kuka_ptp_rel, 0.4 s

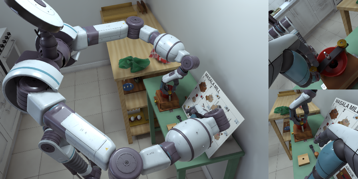R joints 79 37 -74 76 120 -74 -31, 676 -87 190, -54 19 -82, 34 94 0, 119, tips 21 -14 152, 30 130 154, 6 130 154. L joints 93 38 -97 85 109 -103 -136, 617 217 151, 0 0 -100, 100 -6 0, 15, tips 25 -40 153, 34 -74 154, 9 -76 154. Torso joints 542. Base. Camera 516 -918 1111, -8 77 -63, 99 2 -11

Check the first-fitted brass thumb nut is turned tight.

R: PTP_REL {A1 0.13, A2 0.09, A3 0.06, A4 0.13, A5 0.00, A6 -0.02, A7 0.06}
L: PTP_REL {A1 1.25, A2 0.13, A3 -0.83, A4 0.57, A5 0.91, A6 0.16, A7 0.31}
L: GRIP(14.0)
L: SET_thumb({thumb_x 10.8, thumb_y 26.5, thumb_z 10.2})
L: SET_index({index_x 2.3, index_y -10.3, index_z 3.3})
L: SET_middle({middle_x 0.0, middle_y -12.6, middle_z 4.8})
